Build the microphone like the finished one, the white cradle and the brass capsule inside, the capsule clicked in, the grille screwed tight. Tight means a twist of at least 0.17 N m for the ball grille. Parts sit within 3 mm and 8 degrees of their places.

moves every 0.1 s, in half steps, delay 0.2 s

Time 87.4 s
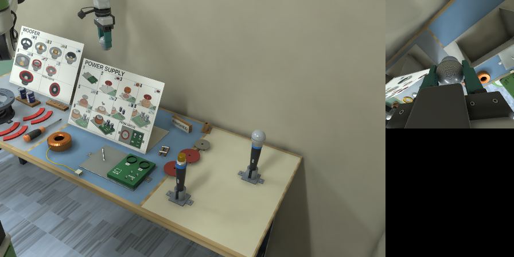C534 R415660634500600500559500420049e338594603

R557502401498472500500e536484503
R557502401498472500500
R556502403498474500500
R556500403500474500500e553490502
R557502401500472500500e561486500
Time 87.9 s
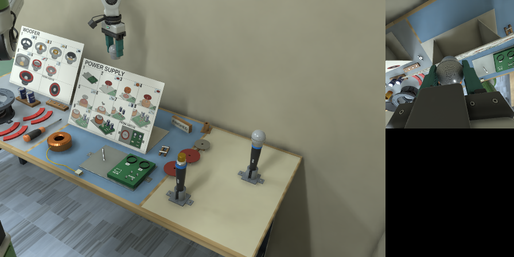C534 R430660608500600500577500436049e348591604

R557502401500472500500e566488499
R556502403498472500500e570490496
R556502403498472498500e575492493
R557502401500474498500e582492488
R557500401500474500500e585492484
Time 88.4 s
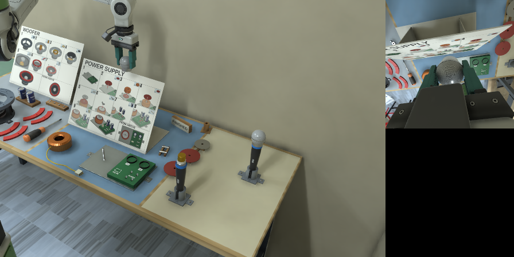C534 R446661580500600500592500460049e366587603

R557502401498472500500e588494479
R556502403498472500500e589496473
R556502403500474500500e590494467
R556500403500474500500
R556500403500472500500
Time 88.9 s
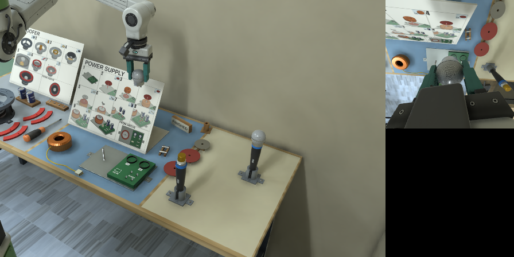C534 R461661554500600500599500483049e390586597

R556502403500472500500
R557502401500474498500e587500444
R555502401500474498500e584496437
R554502403500472500500e580502435
R556502403498472500500e577508430
